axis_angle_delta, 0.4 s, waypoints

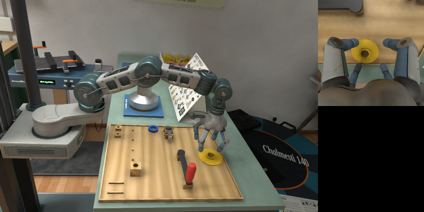R 726 -55 913, -1 0 -100, 70 71 0, 93, tips 0 -56 157, 55 0 158, 0 56 157, -56 0 158. Base. Camera 374 -851 1550, 13 86 -50, 99 -9 10

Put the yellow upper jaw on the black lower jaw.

position: 1.9 -2.3 -2.8; rotation: -0.08 -0.99 -0.08 0.6; gripper: 9.3; thumb: 0.0 0.0 0.0; index: 0.0 0.0 0.0; middle: 0.0 0.0 0.0; ring: 0.0 0.0 0.0
base: 0.0 0.0 0.0
